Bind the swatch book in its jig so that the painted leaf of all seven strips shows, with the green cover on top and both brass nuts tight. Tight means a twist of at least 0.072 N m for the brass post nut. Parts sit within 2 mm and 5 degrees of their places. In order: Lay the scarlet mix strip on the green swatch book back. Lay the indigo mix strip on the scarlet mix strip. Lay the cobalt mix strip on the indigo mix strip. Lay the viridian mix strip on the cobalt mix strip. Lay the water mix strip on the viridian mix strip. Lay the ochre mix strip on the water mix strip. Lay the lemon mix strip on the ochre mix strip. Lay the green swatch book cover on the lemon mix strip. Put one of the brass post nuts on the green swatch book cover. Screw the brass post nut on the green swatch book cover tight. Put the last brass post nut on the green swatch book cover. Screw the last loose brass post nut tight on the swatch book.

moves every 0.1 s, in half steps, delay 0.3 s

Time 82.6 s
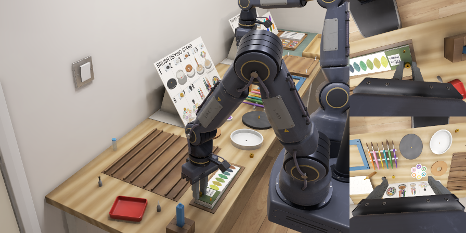C529 R569633608500600500449500414110e630561561 L514691465500600500432500427021e542567432

L502500499500388500500
L502498499500386500500
L502498499501386502500
L502498499501386502500
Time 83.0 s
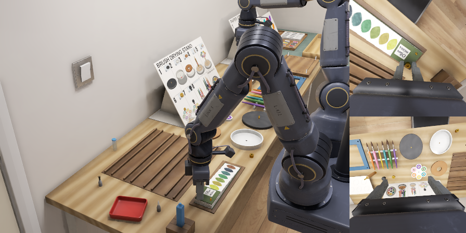C529 R569633608500600500449500414110e630561561 L514691466500600500510500401021e542566436

L502498499502384499500
L500498500502392499492
L499500498500432500500
L501500497
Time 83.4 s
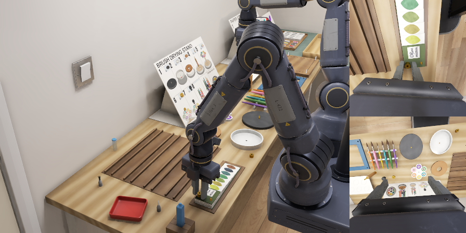C529 R569633608500600500449500414110e630561561 L514691465500600500587500450021e545564442

hold
L502498499500500500494
hold
L502498499500500500494
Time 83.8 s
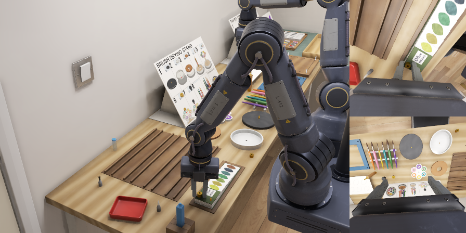C529 R569633608500600500449500414110e630561561 L514691465500600500599500489015e545564444

hold
hold
L502500499500548500500
L502500499500594500500
L502500499500612500500
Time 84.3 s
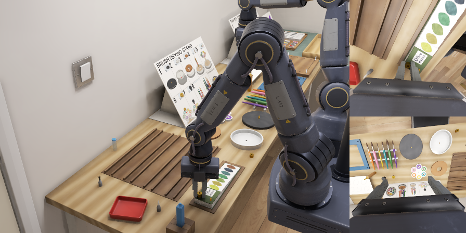C529 R569633608500600500449500414110e630561561 L514691465500600500599500489014e546564444

L502500499500612500500
L502500499500616500500
L502500499500616500500
L502500499500614500500
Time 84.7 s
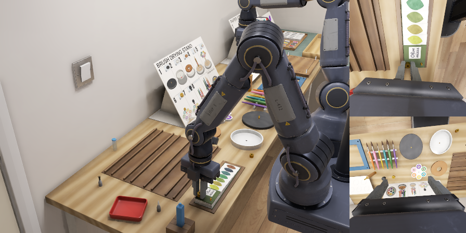C529 R569633608500600500449500414110e630561561 L514691466500600500573500431014e544565441

L501500497500616500500
L501500497500614500500
L501500497500614500500
L502500499500614500500
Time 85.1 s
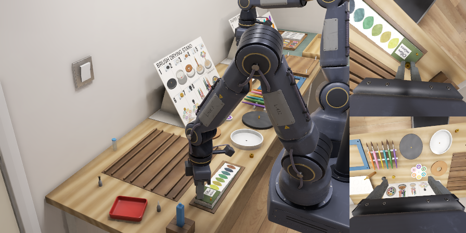C529 R569633608500600500449500414110e630561561 L514691466500600500485500401014e542566435

L502500499500616500500
L502500499500614500500
L501500497500614500500
L501500497500616500500
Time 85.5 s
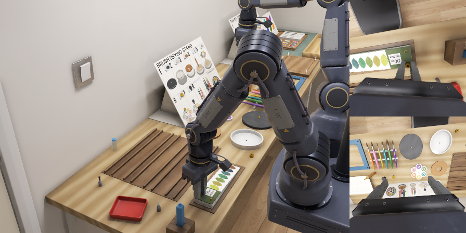C529 R569633608500600500449500414110e630561561 L514691466500600500422500437014e541567432

L501500497500612500500
L502500499500612500500e489512478
L502500499500614500500
L502500499501614502500
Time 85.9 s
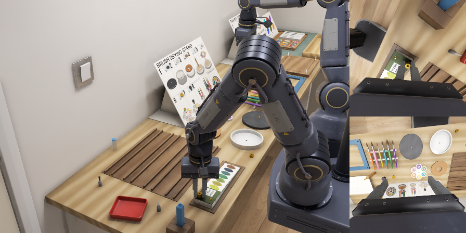C529 R569633608500600500449500414110e630561561 L514691465500600500401500516014e540569428

L502500499501614502500
L500500500500614500500
L500500500500616500500
L500500500500614500500
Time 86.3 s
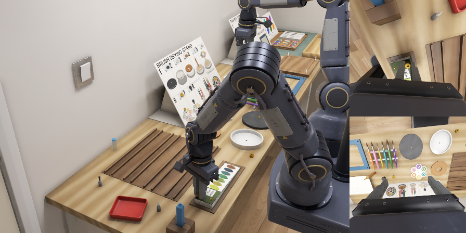C529 R569633608500600500449500414110e630561561 L514691465500600500455500589014e538571423

L502500499500614500500
L502500499500614500500
L502500499500606500514
L502500499500568500507
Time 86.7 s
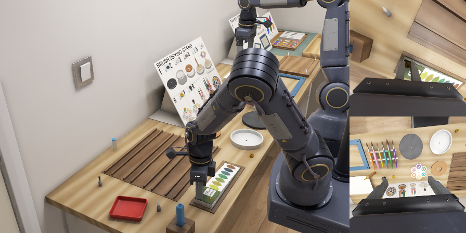C529 R569633608500600500449500414110e630561561 L514691465500600500528500596014e537573420

hold
L502498499500504500500
hold
hold
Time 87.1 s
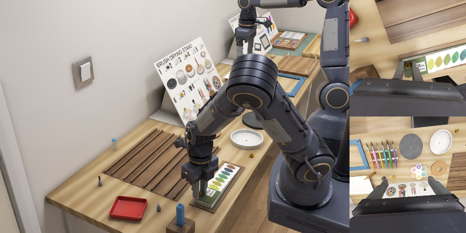C529 R569633608500600500449500414110e630561561 L514692465500600500578500562028e536575417

L502500499500492500500
L502500499500452500500
L502498499500410500500
L500498500501388502500
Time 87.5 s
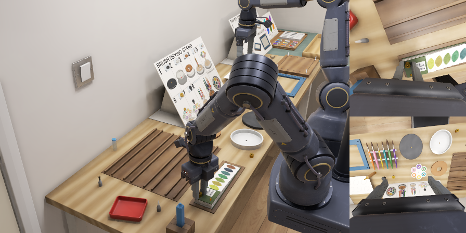C529 R569633608500600500449500414110e630561561 L514691465500600500578500562021e536575417

L500498500501386502500
L502500499500386500500
L502498499500388500500
L502498499500388500500e504494511
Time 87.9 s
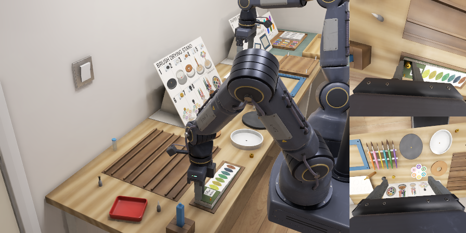C529 R569633608500600500449500414110e630561561 L514692466500600500514500599021e537573421

L502498499500384500500
L501500497500386500500
L502498499500386500500
L502498499500386500500
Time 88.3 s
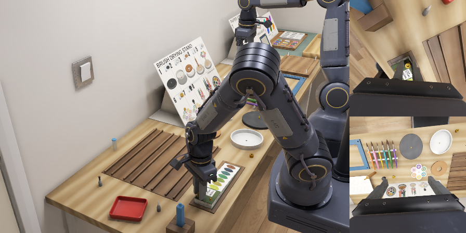C529 R569633608500600500449500414110e630561561 L514692466500600500444500583021e538571423

L502498499500386500500
L502500499500384500500
L502500499500384500500
L502498499500386500500
